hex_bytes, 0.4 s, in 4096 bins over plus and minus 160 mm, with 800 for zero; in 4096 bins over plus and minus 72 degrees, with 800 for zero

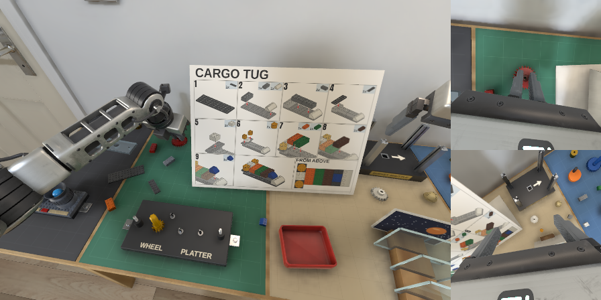R 375 255 263, 19 91 38, 90 0 -44, 110. L -149 438 462, 13 91 40, 95 0 -30, 13. Base. Camera 1263, 0 74 68, 100 0 0

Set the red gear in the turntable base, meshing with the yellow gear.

80080080080080080000080778867185380274DFFF800800800
